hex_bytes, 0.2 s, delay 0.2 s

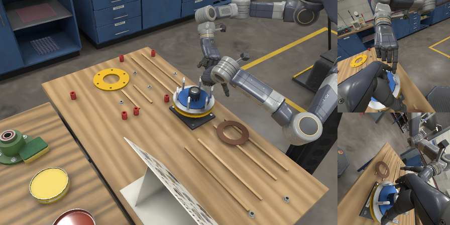R 193 711 993, -24 96 -18, 49 -4 -87, 72, tips 15 -12 123, 15 105 124, 6 44 74, -10 40 66, -21 39 59. L 232 711 901, 33 92 20, 50 1 -87, 71, tips 15 12 123, 15 -105 124, 6 -44 74, -10 -40 66, -21 -39 59. Base. Camera 896, 3 70 72, 100 -4 0

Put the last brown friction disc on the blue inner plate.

8008008008008008004068008008008008008008008008008008008008008008008008008008008008004108008008008008008008008008008008008008008008007B9901783
